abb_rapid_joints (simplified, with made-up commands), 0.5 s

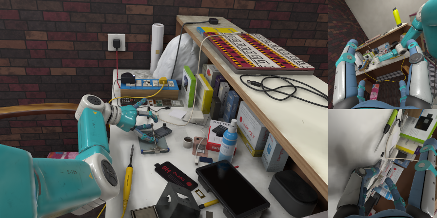R joints 39 24 -11 61 -36 -85 109, 592 -538 40, 25 -88 -41, -32 -47 82, 22, tips 0 -18 123, 96 0 109, 0 18 123, -65 0 125. L joints 37 45 -15 136 -82 46 -86, 338 64 346, 8 -99 -7, -95 -10 31, 126, tips 0 73 123, 73 0 123, 0 -73 123, -73 0 123. Torso joints 382. Camera -131 -443 528, 85 -16 -51, -14 -99 7
T_ROB_R: MoveAbsJ [39.2,24.4,-10.6,61.2,-36.1,-85.0,108.7], v10, fine, tool0;
T_ROB_R: g_MoveTo 22.4;
T_ROB_R: Set_thumb [0.0,-17.6,123.2];
T_ROB_R: Set_index [96.3,0.0,108.5];
T_ROB_R: Set_middle [0.0,18.2,123.1];
T_ROB_R: Set_ring [-65.0,0.0,124.7];
T_ROB_L: MoveAbsJ [36.9,45.3,-15.1,136.2,-81.6,45.9,-86.0], v10, fine, tool0;
T_ROB_L: g_MoveTo 126.1;
T_ROB_L: Set_thumb [0.0,72.7,123.1];
T_ROB_L: Set_index [72.8,0.0,123.1];
T_ROB_L: Set_middle [0.0,-72.8,123.1];
T_ROB_L: Set_ring [-72.8,0.0,123.1];
Set_torso [382.1];

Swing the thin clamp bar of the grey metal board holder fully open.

T_ROB_R: MoveAbsJ [40.0,23.5,-7.7,56.3,-34.8,-85.5,114.5], v50, fine, tool0;
T_ROB_R: g_MoveTo 22.8;
T_ROB_R: Set_index [96.0,0.0,108.1];
T_ROB_R: Set_middle [0.0,18.4,122.9];
T_ROB_R: Set_ring [-119.0,0.0,72.0];
T_ROB_L: MoveAbsJ [37.8,45.2,-15.6,136.0,-82.3,45.9,-85.2], v10, fine, tool0;
Set_torso [381.1];
